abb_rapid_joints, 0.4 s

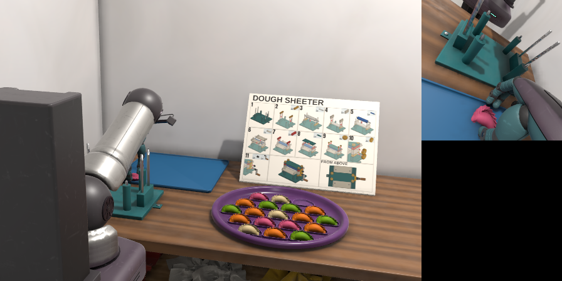R joints 1 69 30 36 -8 111 -146, 604 113 25, 0 1 -100, -96 26 1, 40, tips 15 19 125, 24 73 125, 6 74 126, -10 40 66, -22 39 59. Torso joints 571. Base. Camera -701 -413 547, 94 20 -28, 22 -98 3
MoveAbsJ [0.7,68.7,30.2,35.6,-7.9,111.4,-146.1], vmax, fine, tool0;
g_MoveTo 40.2;
Set_thumb [15.3,18.7,124.7];
Set_index [23.7,73.5,125.3];
Set_middle [5.9,74.3,125.7];
Set_ring [-9.8,40.2,66.0];
Set_little [-21.6,39.2,59.3];
Set_torso [570.7];
Set_base [0.0,0.0,0.0];

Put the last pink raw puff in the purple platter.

MoveAbsJ [0.7,68.8,30.1,35.8,-8.1,110.9,-146.2], vmax, fine, tool0;
g_MoveTo 29.5;
Set_thumb [15.3,24.7,124.7];
Set_index [23.6,69.7,126.1];
Set_middle [5.9,68.4,125.7];
Set_ring [-10.2,40.2,65.7];
Set_little [-21.3,39.1,58.5];
Set_base [-0.1,-0.2,0.0];
